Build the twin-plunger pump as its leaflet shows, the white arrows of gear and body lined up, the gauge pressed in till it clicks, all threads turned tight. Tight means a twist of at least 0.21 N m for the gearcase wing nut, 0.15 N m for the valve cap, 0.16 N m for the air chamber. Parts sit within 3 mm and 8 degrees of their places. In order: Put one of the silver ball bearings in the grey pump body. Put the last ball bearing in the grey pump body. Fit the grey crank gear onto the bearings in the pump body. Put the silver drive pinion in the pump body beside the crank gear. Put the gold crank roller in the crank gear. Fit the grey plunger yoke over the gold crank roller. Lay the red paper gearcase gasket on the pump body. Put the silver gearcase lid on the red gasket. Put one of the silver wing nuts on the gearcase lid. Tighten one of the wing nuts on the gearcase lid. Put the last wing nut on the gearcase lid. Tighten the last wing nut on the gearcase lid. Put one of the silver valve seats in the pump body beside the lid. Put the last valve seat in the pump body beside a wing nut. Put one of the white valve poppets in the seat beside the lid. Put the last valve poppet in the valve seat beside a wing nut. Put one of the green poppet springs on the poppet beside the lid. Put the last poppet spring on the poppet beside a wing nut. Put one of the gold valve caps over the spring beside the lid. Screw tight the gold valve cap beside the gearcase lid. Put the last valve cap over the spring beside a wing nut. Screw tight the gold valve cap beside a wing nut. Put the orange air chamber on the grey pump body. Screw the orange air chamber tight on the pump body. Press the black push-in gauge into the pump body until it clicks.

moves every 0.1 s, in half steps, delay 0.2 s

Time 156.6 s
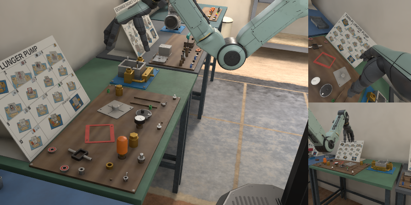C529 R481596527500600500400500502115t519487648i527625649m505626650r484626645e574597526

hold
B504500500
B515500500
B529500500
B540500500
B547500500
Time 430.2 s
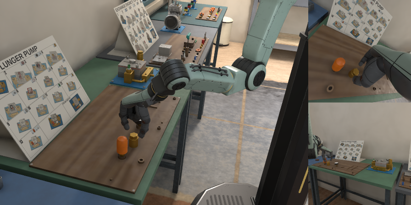C529 R491648470500600500422500563025t520525648i519587650m508552589r487548579e585606505

R500526500t500499500i500501500m500500501r500500501
R500518500
hold
Rt500499500
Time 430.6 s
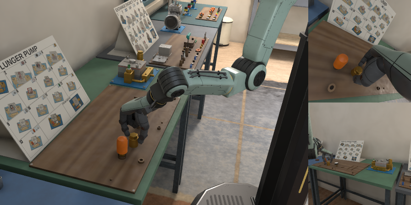C529 R491653470500600500422500563024t520527648i520586650m508552590r487548580e586607505

R500500500
hold
Rt500501500i500499500
Rt500504500i500496500
hold
Rt500504500i500496500
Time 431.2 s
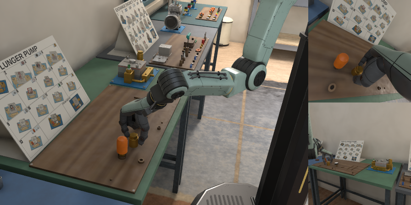C529 R491654470500600500422500563023t520527648i520586650m508552590r487548580e586607505

Rt500503500i500496500
Rt500503500i501496500
Rt500503500i501496500
Rt500504500i501496500
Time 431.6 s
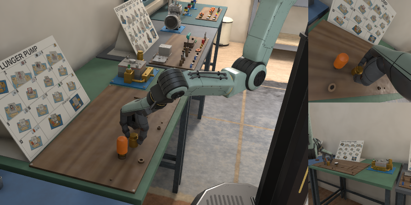C529 R491654470500600500422500563016t520532648i521580650m508552590r487548580e586607505

Rt500499500i500499500
Rt500504499i500496499m500500499r500500499
Rt501510497i501490497m500500496r500500496
Rt501515496i502486496
Rm500500496r500500496
Rm500500496r500500497
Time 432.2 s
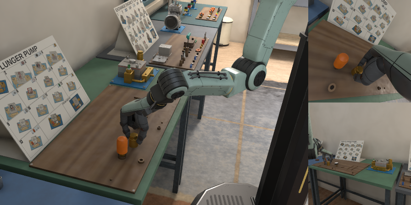C529 R491654470500600500422500563013t520533648i521578650m508552587r487548578e586607505

R500498500m500500496r500500497
R500494500i502486496m500500496r500500497
R500488500m500500496r500501497
R500482500
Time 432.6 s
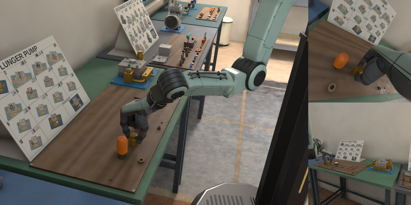C529 R491654470500600500422500563012t519534648i521578650m508552582r487548574e586607505

R500480500m500500496r500501497
R500486500
Rm500501497r500501497
hold
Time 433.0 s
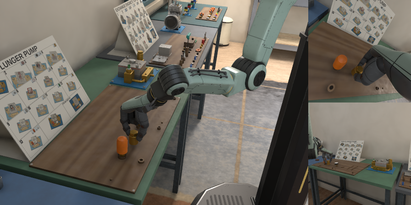C529 R491650470500600500422500563012t519534648i521578650m508553578r487550570e586607505

hold
R499484503m500501500r500502499
R499466509
R499456526
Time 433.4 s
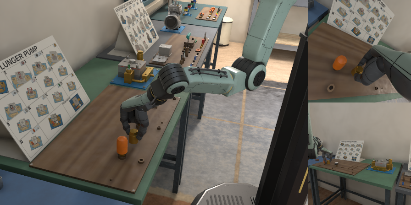C529 R491650470500600500422500563013t519534648i521578650m508553576r487550568e586607505

R496456546
R493462571500498500500
R490468593
R490476609500496500500
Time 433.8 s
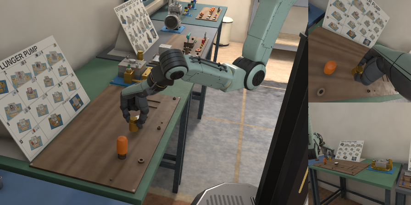C529 R490639480500600500422500562013t519534648i521578650m508554576r487552567e587607508

R488482616502494499500
R487486618503494501500
R487486618501494502500
R489486619501492502500
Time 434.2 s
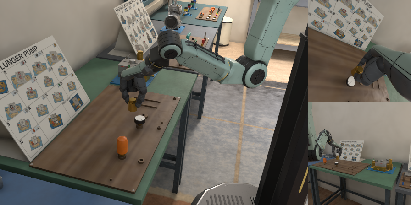C529 R488635505501600500419501559013t519534648i521578650m508554576r487552567e591609515

R489488619503492501500
R488486620503494501500t503513497
R487486618501494502500
R487486618501492502500
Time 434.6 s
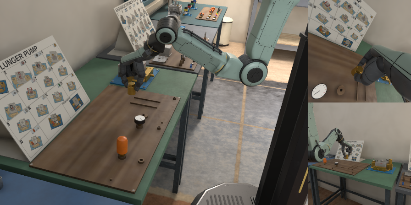C529 R485632531500600499416501554013t519534648i521578650m508554576r487552567e592609520

R488486620503492501500
R488486620503494501500
R489486618501494502500
R487486618501494502500
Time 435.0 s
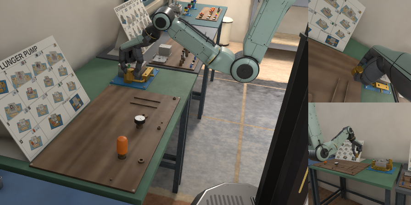C529 R482630558500600499413500549013t521534648i521578650m508554576r487552567e586608526

R488488616503494501500
R489492607503496501500
R491500595
R493516571
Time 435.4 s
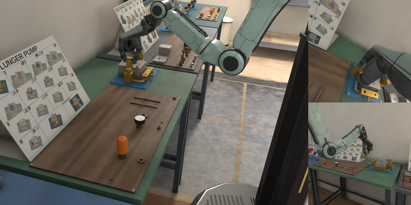C529 R480627583499600499411500545013t521534648i521578650m508554576r487552567e578605536

R496530546
R497532520
R500528504
R501518497500498500500
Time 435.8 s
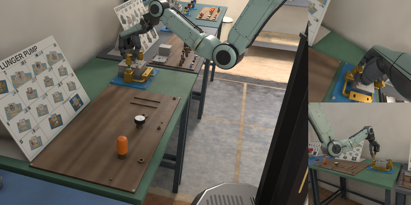C529 R478632595499600499411500545013t521534648i521578650m508554576r487552567e576603541

hold
hold
R499500498
R499504498502500499500
R499508498
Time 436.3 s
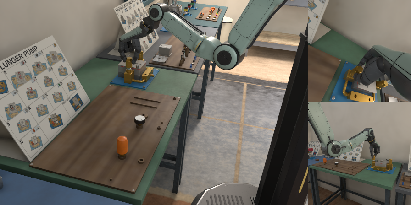C529 R479635595499600499410500544013t521534648i521578650m508554576r487552567e577603541

R499510498
R500508500
R502506499t500514497
R502506499
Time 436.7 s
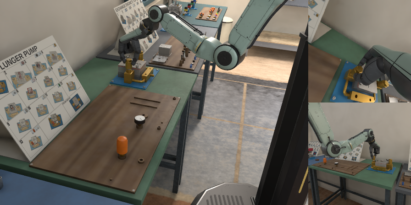C529 R478637594500600500410500544013t521534648i521578650m508554576r487552567e577604540

R500504500
R500504500
R500504500
R500506500
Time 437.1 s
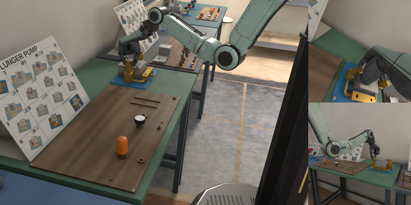C529 R478638594499600500410500544013t519534648i521578650m508554576r487552567e577604540

hold
hold
Rt503513496
hold
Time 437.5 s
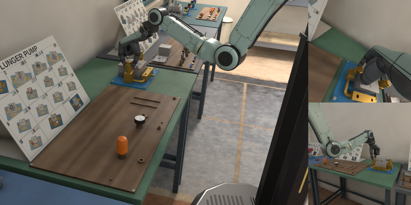C529 R478639594500600500410500544013t519534648i521578650m508554576r487552567e577604540

Rt502510498i501490498
Rt500503499i500497499
Rt499500500i500501500
Rt500499500
hold
Rt500499500i500501500
Rt500497500i499503500
Rt500492500i499507500m500499504r500498503
Rm500499507r500497507
Rt501495500m500500507r500497508
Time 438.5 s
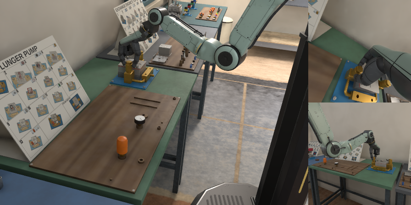C529 R478639594499600500410500544018t519531648i520582650m508554576r487552567e577604540

Rm500500507r500498508
Rm499499506r500499506
R503500497m499499505
R517494487
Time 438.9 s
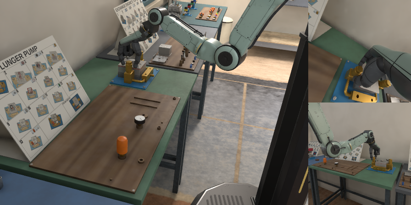C529 R478639594499600500410500544027t519525648i520587650m508553585r487548577e577604540

R530490482m500500502
R537494497
R540498510499500498500
R549500505i500488499
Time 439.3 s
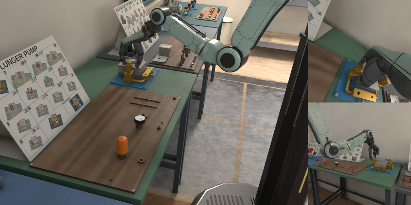C529 R482638592499600500410499544031t520524648i519596651m508552589r487548579e581605537

R551500487i501484499
R529502468i502482499
R498502460i502488499
R472502466i500499500
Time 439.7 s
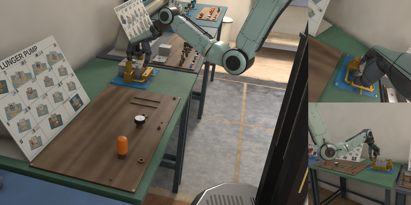C529 R492638592500600500410500544027t520524648i519588650m508552589r487548579e588607534

R455502478i500504500
R441500503i499508501
R438502523i499509501
R475500531i498511501
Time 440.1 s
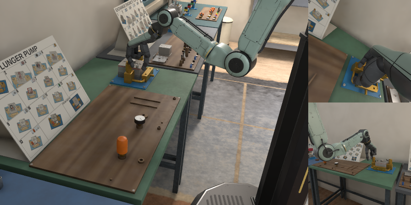C529 R485638586500600500410500544023t520524648i521580649m508552589r487548579e583606535

R519500529
R540500528i499500500
R545500524i500495500
R550502507i500488500
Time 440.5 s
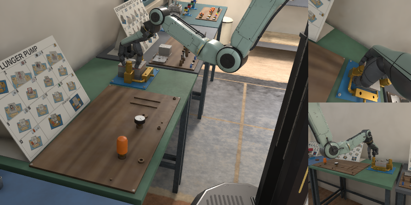C529 R481638591500600500410500544029t520524648i520592650m508552590r487548579e580605538

R550504485i502484499
R529504468i502483499
R498502460i502487498
R472500466i500498500
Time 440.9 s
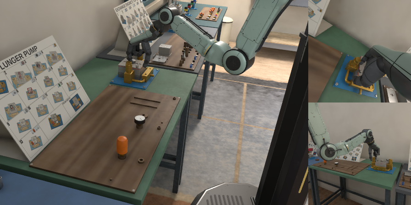C529 R492638592500600500410500545027t520524648i519588650m508552589r487548579e588607534

R457502478i500504500
R443502502i499506501
R440502523i499508501
R475502531i498511502
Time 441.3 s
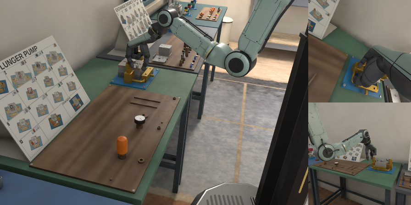C529 R485638586500600500410500544022t520524648i521580649m508552589r487548579e583606535

R518500532i498508501
R540498526i500501500
R545500524
R552502506i500489499
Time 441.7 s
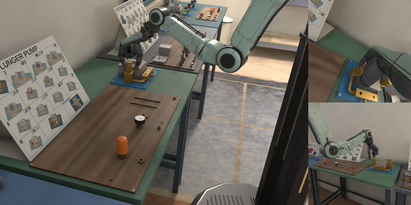C529 R482638591500600500410500544030t520524648i519595651m508552590r487548579e581605538

R550502485i501485499
R529502468i502483499
R498502460i502487499
R472502466i501495499
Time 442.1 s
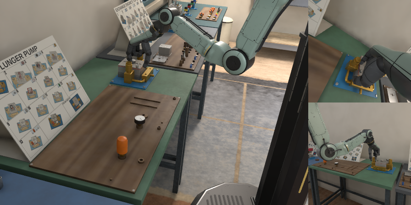C529 R491638593500600500411500545030t520524648i518594650m508552589r487548579e586607535

R457504476i500499500
R442502500i499505501
R439502521i499509501
R475502529i498513502
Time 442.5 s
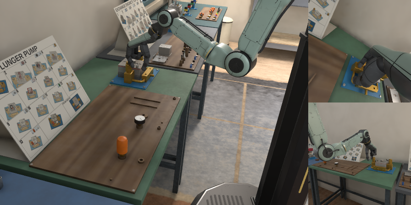C529 R485638586500600500410500544022t520524648i521578648m508552589r487548579e583606535

R516500530i498511501
R533500526i499503500
R534498523i499497500
R535500513i500491500
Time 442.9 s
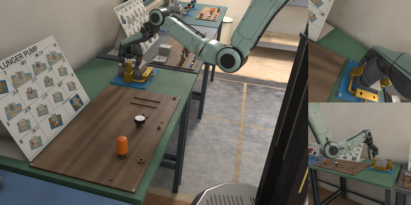C529 R481638591500600500410500544030t520524648i520594650m508552590r487548579e581605538

R534502500i501487499
R536502488i502485499
R534502477i502483499
R513502467i502485499
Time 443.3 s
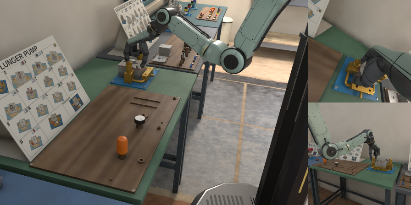C529 R488638594500600500410499545031t520524648i518597650m508552590r487548579e585606536

R492500467i501496500
R476502471i500502500
R471502479i499505500
R465502492500500500500i499508501
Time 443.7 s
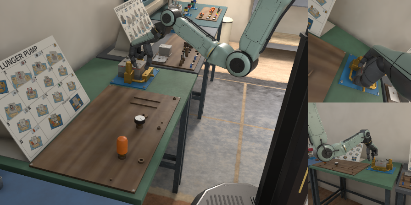C529 R491638588500600500410500544024t520524648i520581649m508552589r487548579e588607534

R458500507i499509501
R456502519i499510501
R462502529i498511501
R495500527
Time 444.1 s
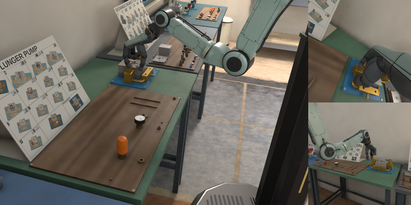C529 R482638586500600500410500544024t520524648i521582649m508552590r487548579e581605536

R529498521i500499500
R536498516i500496500
R528500517
R528502513i500487499
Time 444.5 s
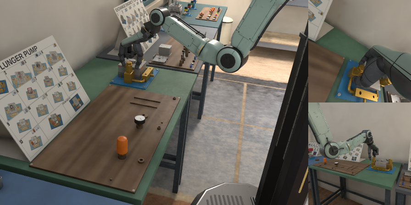C529 R482638592500600500410500544031t520524648i519597650m508552590r487548579e581605537

R535504502i501485499
R537502486i502483498
R533502475i502483498
R511500468i502487498
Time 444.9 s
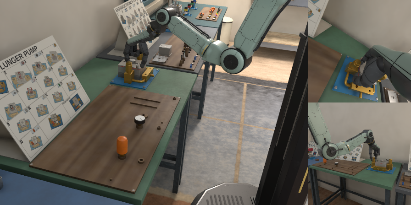C529 R488639595499600500411499545030t520524648i518594650m508552589r487548579e586607536

R490502467i500498500
R477502472i499506501
R473502480i499508501
R466500494i499509501
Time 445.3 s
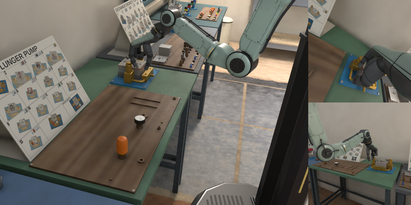C529 R490639588500600500410500544022t520524648i521579649m508552589r487548579e587607533

R458500507i499510501
R456502519i499511501
R460502530i498512502
R477510536i498507501
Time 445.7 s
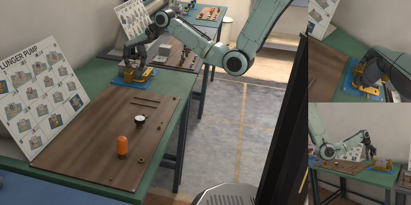C529 R484639586500600500410500544023t520524648i521581649m508552590r487548579e583606535

R496516534i500498500
R503512520i500495499
hold
Ri500497500
